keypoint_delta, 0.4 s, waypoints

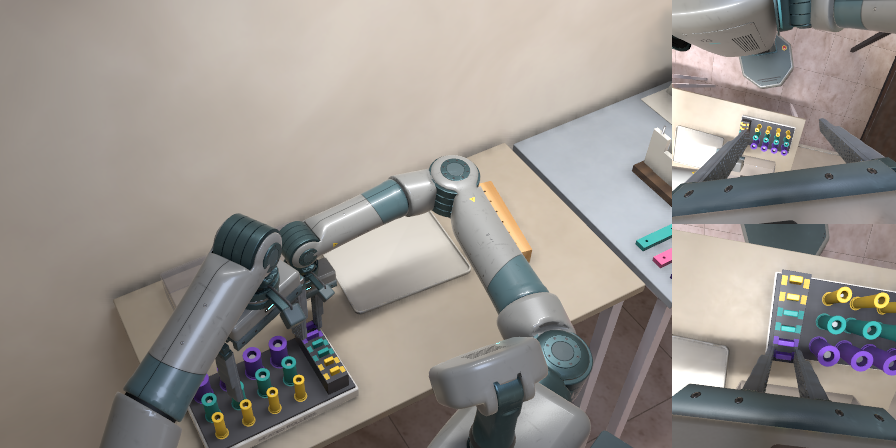R -119 1453 1047, 0 100 0, -88 0 -47, 37. L -144 1062 704, 0 100 0, -65 0 -76, 128. Base. Camera 1550, -3 74 68, 100 4 0

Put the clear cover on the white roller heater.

R489454511505500494499501507 L500500500 B500500500
